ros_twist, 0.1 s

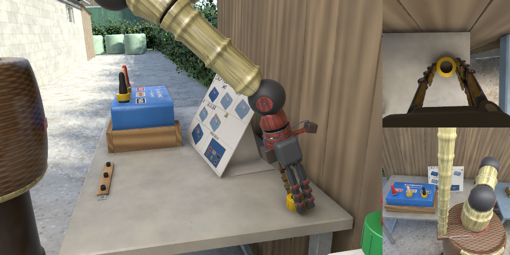R 815 -331 790, 33 -2 -94, -8 -100 0, 53. Camera 381 -933 1197, 25 92 -29, 96 -27 -4

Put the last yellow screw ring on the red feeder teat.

twist: {linear: {x: -0.006, y: 0.017, z: 0.173}, angular: {x: 0.01, y: 0.01, z: 0.04}}
gripper: {position: 0.048}
